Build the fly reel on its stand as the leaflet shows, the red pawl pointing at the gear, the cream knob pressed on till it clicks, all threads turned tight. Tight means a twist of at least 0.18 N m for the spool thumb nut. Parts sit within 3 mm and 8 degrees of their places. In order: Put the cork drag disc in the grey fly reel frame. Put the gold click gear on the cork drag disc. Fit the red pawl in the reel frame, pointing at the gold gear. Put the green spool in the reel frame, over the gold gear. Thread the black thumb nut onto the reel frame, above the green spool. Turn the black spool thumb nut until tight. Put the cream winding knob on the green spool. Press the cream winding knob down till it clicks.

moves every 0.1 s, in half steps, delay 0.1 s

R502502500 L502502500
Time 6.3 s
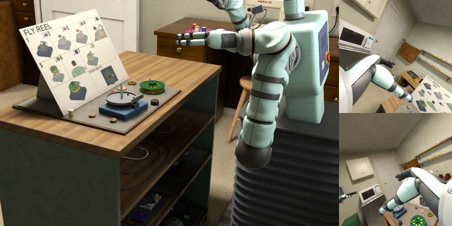C523 R540566662491514401408460503081t513490603i518589604m503590605e604631725 L515565518429518568570510570081t513510603i518411604m503411605e557634498

Lm500501500
Li498500500m500516499
Li496500500m500537488
Li496500500m501546468
Li497500500m502534463
hold
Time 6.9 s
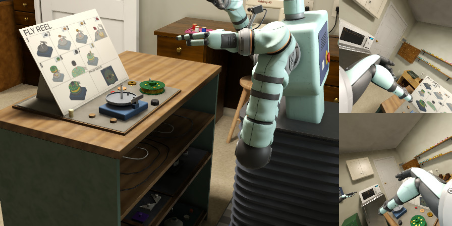C523 R540566662491514401408460503081t513490603i518589604m503590605e604630725 L515565518429518568570509570064t513510603i514411604m504455584e557634498

hold
Lm500501494
hold
Lm500500497
L496502504498504500500
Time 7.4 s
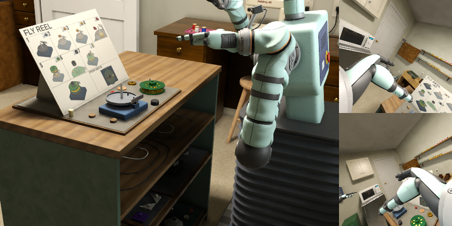C523 R540566662491514401408460503081t513490603i518589604m503590605e604630725 L515565518429518568570509570061t513511603i513411604m505463563e557634498

L486506510496512498500
L474508518494520498500
L460512526492526496500
L450514534490534496500
L442516546488540498500
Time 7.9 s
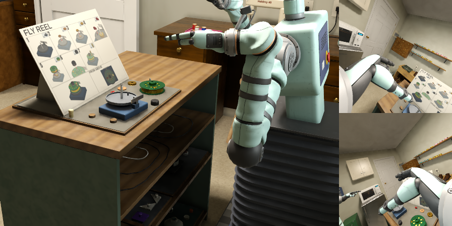C523 R540566662491514401408460503081t513490603i518589604m503590605e604630725 L508567523443524578582511557061t513511603i513411604m505463562e552635500

L434518560486546500500
L428518576484552504500
L424520594482558506500e434488538
L422522610480560510500e432484542
L426524626478562514500e428480550
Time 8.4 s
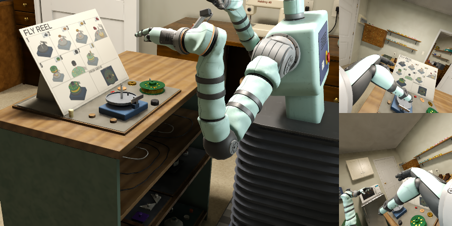C523 R540566661491514401408460503081t513490603i518589604m503590605e604630725 L489572544485537592598518509061t513511603i513411604m505463562e537634510

L432526642478564518500e426474556
L442530656478564520500e428468560
L452534666478562524500e430462564
L464540670476560528500e434456568
L476548668476556530500e438452570
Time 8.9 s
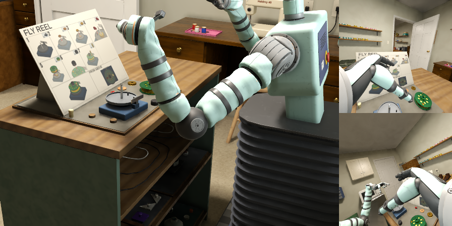C523 R540566661491514401408460503081t513490603i518589604m503590605e604630725 L473581585529557577580530447061t513511603i513411604m505463562e518628525

L486556662476552530500e446450568
L492564652476548532500e452446566
L496570634476544534500e458442564
L496574614474540536500e464442560
L494576592474536536500e470442556
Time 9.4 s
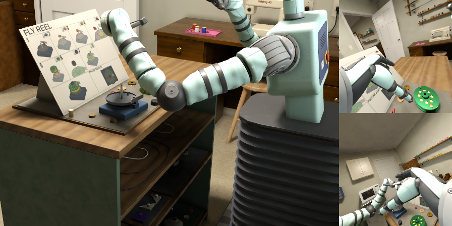C523 R540566662491514401408460503081t513490603i518589604m503590605e604630725 L470599624538582542536529411061t513511603i513411604m505463562e505615543

L488574572476530536500e476444550
L482568552476526534500e482446544
L478562534478524534500e486450540
L476552518480520532500e488456534
L474540508482516528500e492460528
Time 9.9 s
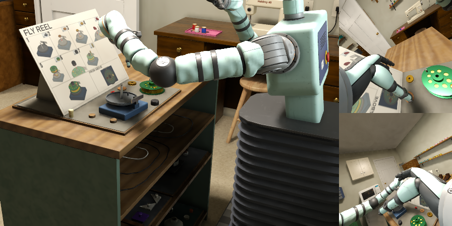C523 R540566662491514401408460503081t513490603i518589604m503590605e604630725 L464618639517598514503513401061t513511603i513411604m505463562e499601555

L476532502484512522500e494466524
L480522498488510518500e496472520
L484516496492506514500e498480516
L492508496494504508500
hold
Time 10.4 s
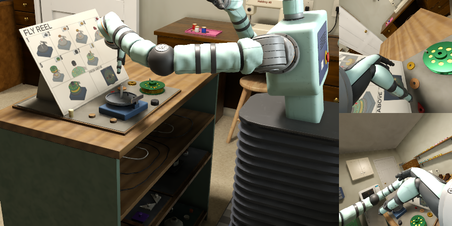C523 R540566662491514401408460503081t513490603i518589604m503590605e604630725 L458625639501600501492501400061t513511603i513411604m505463562e498594560

L502502498500500502500
hold
hold
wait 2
L504502498
L506502498
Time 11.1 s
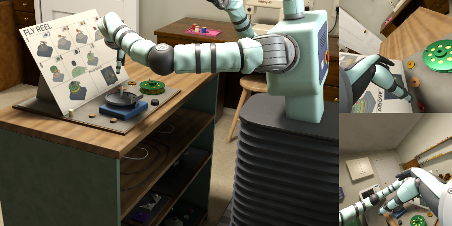C523 R540566662491514401408460503081t513490603i518589604m503590605e604630725 L457625639500600500491500400061t513511603i513411604m505463562e498593560

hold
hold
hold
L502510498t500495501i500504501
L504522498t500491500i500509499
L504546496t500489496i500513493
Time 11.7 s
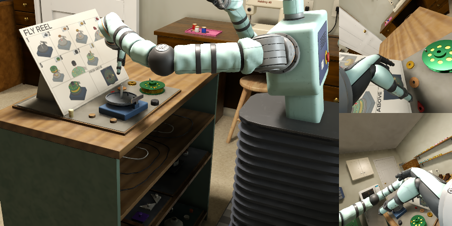C523 R540566662491514401408460503081t513490603i518589604m503590605e604630725 L458626639500600500491500400059t513509604i513412604m505463562e498594559

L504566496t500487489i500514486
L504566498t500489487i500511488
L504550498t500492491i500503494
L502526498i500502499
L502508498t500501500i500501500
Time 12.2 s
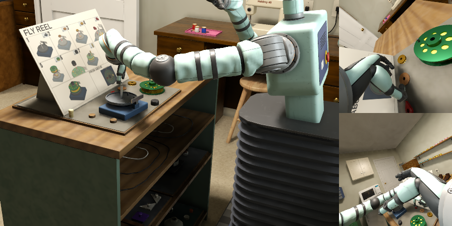C523 R540566662491514401408460503081t513490603i518589604m503590605e604630725 L458640639500600500491500400031t513491592i513432591m505463562e499602559

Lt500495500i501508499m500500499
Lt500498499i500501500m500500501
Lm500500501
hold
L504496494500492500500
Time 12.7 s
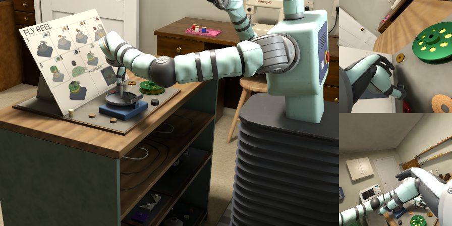C523 R540566662491514401408460503081t513490603i518589604m503590605e604630725 L458641639500600500491500400026t513487591i513435591m505464563e499602559

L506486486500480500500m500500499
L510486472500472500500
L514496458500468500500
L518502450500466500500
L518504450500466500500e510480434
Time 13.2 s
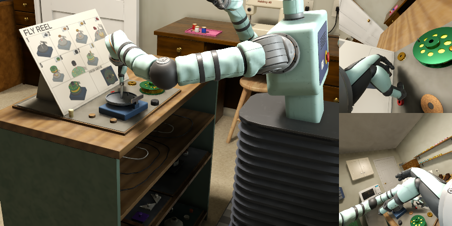C523 R540566662491514401408460503081t513490603i518589604m503590605e604630725 L460639633500600500511500401027t513488590i513434592m505463562e500601548

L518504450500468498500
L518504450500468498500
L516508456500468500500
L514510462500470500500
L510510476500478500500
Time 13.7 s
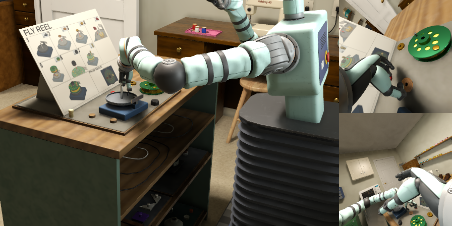C523 R540566662491514401408460503081t513490603i518589604m503590605e604630725 L464640620500600500541500409027t513488590i513434592m505463562e503596531

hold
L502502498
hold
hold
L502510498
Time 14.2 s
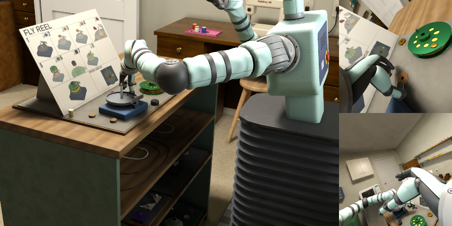C523 R540566662491514401408460503081t513490603i518589604m503590605e604630725 L465641617500600500550500413027t513488590i513434592m505463562e505596528

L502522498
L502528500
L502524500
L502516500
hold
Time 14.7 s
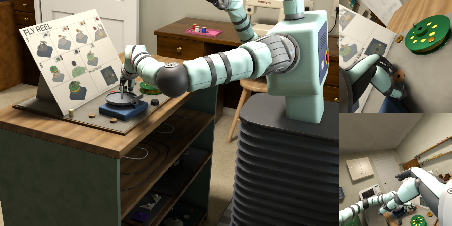C523 R540566662491514401408460503081t513490603i518589604m503590605e604630725 L465646617500600500550500413027t513488590i513434592m505463562e505598528

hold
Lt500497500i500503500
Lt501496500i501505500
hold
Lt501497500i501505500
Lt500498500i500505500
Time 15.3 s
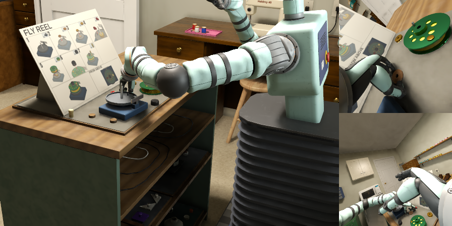C523 R540566662491514401408460503081t513490603i518589604m503590605e604630725 L465646617500600500550500413021t514485590i514438591m505463562e505598528

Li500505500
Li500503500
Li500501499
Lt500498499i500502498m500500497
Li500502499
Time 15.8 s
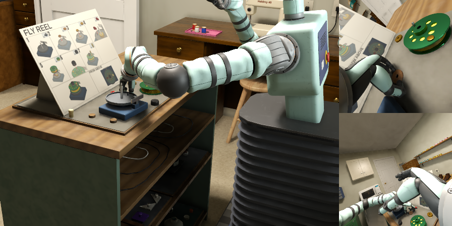C523 R540566662491514401408460503081t513490603i518589604m503590605e604630725 L465646617500600500550500413018t514483591i514442592m505463562e505598528

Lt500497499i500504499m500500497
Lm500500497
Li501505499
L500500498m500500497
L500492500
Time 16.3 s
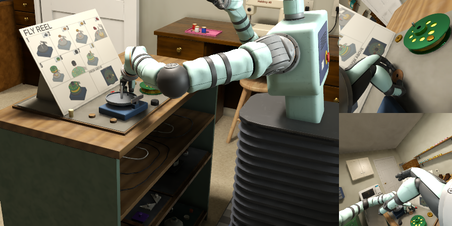C523 R540566662491514401408460503081t513490603i518589604m503590605e604630725 L465646617500600500550500413017t514482591i514441591m505463557e505598528

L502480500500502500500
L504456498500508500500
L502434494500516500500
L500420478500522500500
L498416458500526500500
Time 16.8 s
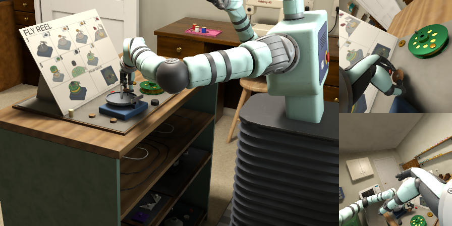C523 R540566662491514401408460503081t513490603i518589604m503590605e604630725 L465637616500600500544500410017t514482591i514441592m505463555e505594528

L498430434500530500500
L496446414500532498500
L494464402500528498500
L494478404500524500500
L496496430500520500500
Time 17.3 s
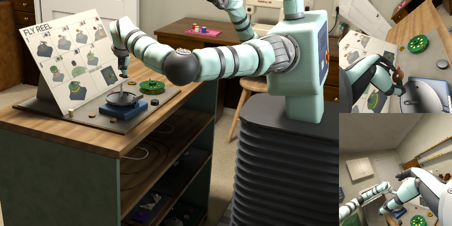C523 R540566662491514401408460503081t513490603i518589604m503590605e604630725 L464619597500600500519500402017t514482591i514441592m505463555e511585517

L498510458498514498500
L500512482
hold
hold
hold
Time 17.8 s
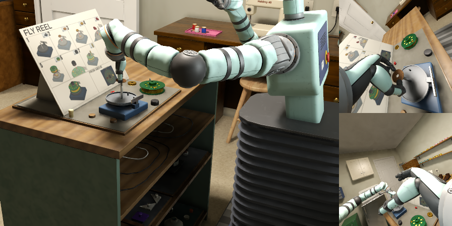C523 R540566662491514401408460503081t513490603i518589604m503590605e604630725 L463619587500600500509500400017t514482591i514441592m505463555e514585512

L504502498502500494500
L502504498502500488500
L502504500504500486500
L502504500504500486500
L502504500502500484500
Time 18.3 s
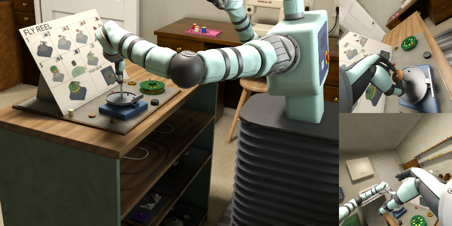C523 R540566662491514401408460503081t513490603i518589604m503590605e604630725 L463620587509600502509502400017t514482591i514441592m505463555e513585513

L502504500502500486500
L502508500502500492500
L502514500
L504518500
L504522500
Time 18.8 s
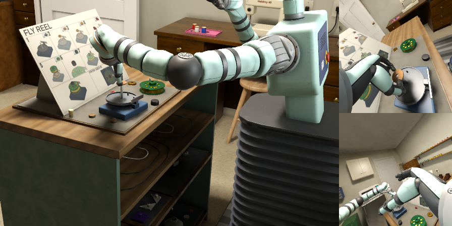C523 R540566662491514401408460503081t513490603i518589604m503590605e604630725 L463622587517598504509502400017t514482591i514441592m505463555e511587516

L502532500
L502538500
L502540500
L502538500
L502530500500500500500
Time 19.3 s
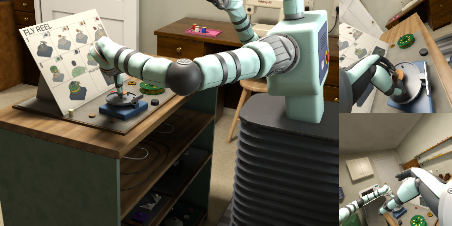C523 R540566662491514401408460503081t513490603i518589604m503590605e604630725 L463631587517598504509502400017t514482591i514441592m505463555e511591515

L504518500
L504510500
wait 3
Lt500499499i500503499
Lt499500500i500501500
Lt500501500i500499500
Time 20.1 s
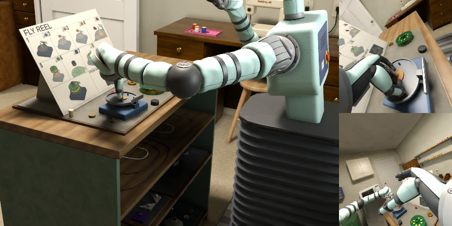C523 R540566662491514401408460503081t513490603i518589604m503590605e604630725 L463635587518598504509502400017t514482591i514441592m505463555e511593515

Lt500502500i500498500
Lt500503500i500497500
L502500500t499504500i499495500m500500501
Lt499505500i499494500m500500504
Lt499503500m500500505
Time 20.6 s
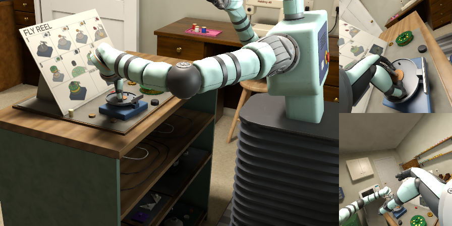C523 R540566662491514401408460503081t513490603i518589604m503590605e604630725 L463635587518598504509502400022t514485591i514438592m505463555e512593515

Lm500500505
hold
Lm500500502
hold
L502490500
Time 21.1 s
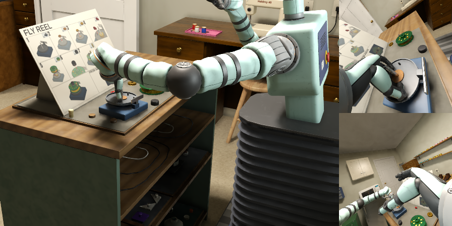C523 R540566662491514401408460503081t513490603i518589604m503590605e604630725 L463635587518598504509502400027t513488591i513434592m505464562e511593515

L502470500
L504454500
L504444500
L504450520500502502500
L506466554500502506500
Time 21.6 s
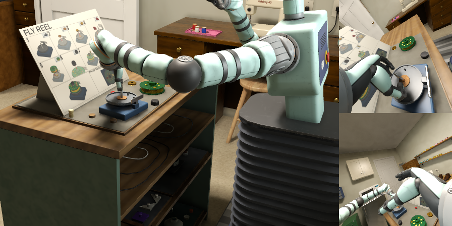C523 R540566661491514401408460503081t513490603i518589604m503590605e604630725 L463624587517598504509502400027t513488591i513434592m505464562e511589515

L506490582498504508500e470498550
L508510596498504508500e466506560
L508522600500502506500e468514564
L508526600500502506500
R504500500 L510524600500504508500
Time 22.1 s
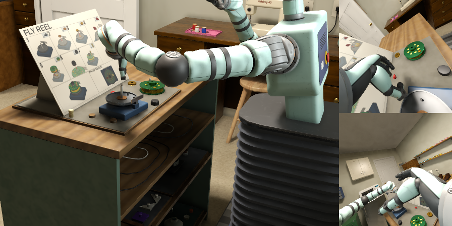C523 R540566662491514401408461503081t513490603i518589604m503590605e604631725 L464624611512599502506501400027t513488591i513434592m505464562e504590528

L510526598500504508500
L508526598500502508500
L508526600500502508500
L508528600500502508500
L508532598500502510500
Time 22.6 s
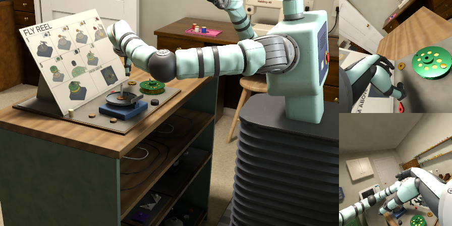C523 R540566662491514401408460503081t513490603i518589604m503590605e604630725 L466631638505600500502500400027t513488591i513434592m505464562e499595549

L508538578500502508500
L506548546500502506500
L502542520
L502522504
hold
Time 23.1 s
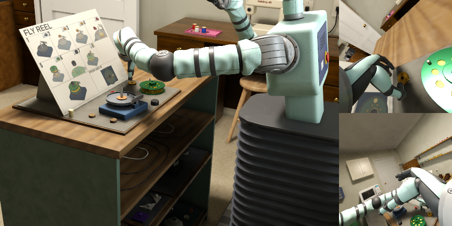C523 R540566662491514401408460503081t513490603i518589604m503590605e604631725 L467641653501600500500500400027t513488591i513434592m505464562e499600566

hold
hold
L500514498
L500526498
L502528498
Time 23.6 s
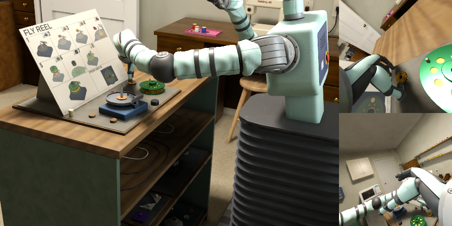C523 R540566662491514401408460503081t513490603i518589604m503590605e604631725 L466643653501600500501500400027t513488591i513434592m505464562e499601566

L502522498
L502512498
hold
Lt500497500i500503500
Lt501495500i501505500
hold
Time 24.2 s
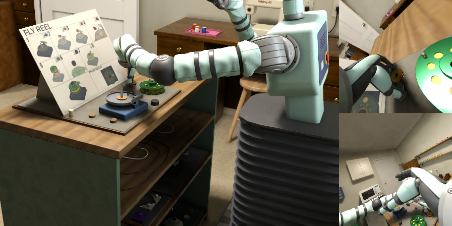C523 R540566662491514401408460503081t513490603i518589604m503590605e604631725 L466646653500600500501500400026t513488591i513434592m505464562e500603566

Li501505500
Lt500498500i500505500
Li500505500
Lt500502499i500502499
Lt500499499i501503498m500500498
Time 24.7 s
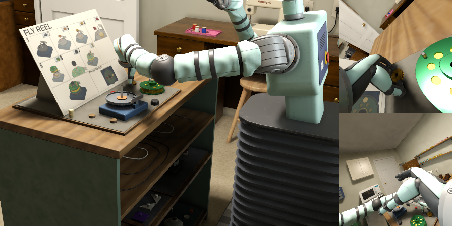C523 R540566662491514401408460503081t513490603i518589604m503590605e604631725 L466646653501600500501500400019t513484591i514441592m505464562e500603566

Lt500497499i501503498m500500497
Lt500495499i500504499
Lt500495499i500505499m500500497
hold
Lm500500497
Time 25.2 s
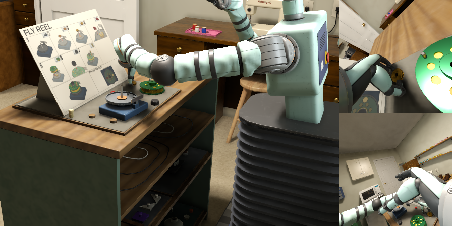C523 R540566662491514401408460503081t513490603i518589604m503590605e604631725 L466646653501600500501500400017t513482590i514441591m505464558e500603566

hold
L502492498
L502482498m500500498
L502464494
L502450484
L500444456m500499498
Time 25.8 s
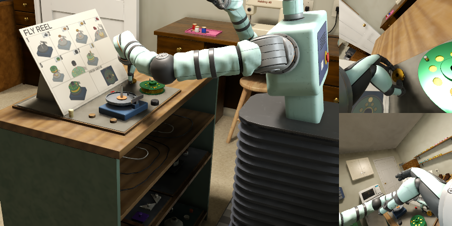C523 R540566662491514401408460503081t513490603i518589604m503590605e604631725 L466642653500600500501500400017t513482591i514441591m505463555e499601565

L498448430e496466438
L496460412e500470426
L496470402e506478422
L496476400500502500500e510482422
L496478402
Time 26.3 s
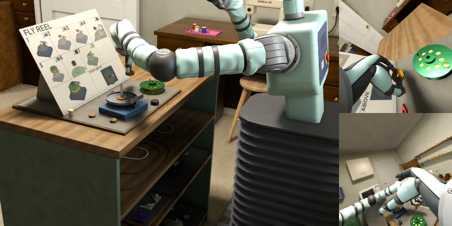C523 R540566662491514401408460503081t513490603i518589604m503590605e604630725 L465629634500600500501500400017t514482591i514441591m505462553e499594547

L496478402
L496476402
L496478402
L496478402
L496478402
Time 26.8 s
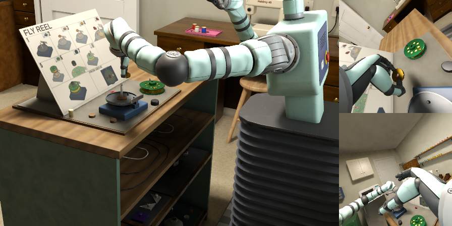C523 R540566662491514401408460503081t513490603i518589604m503590605e604630725 L464622608500600501500501400017t514482591i514441591m505462553e505589526

L498480408
L498494432
L500510460
L500512482
hold
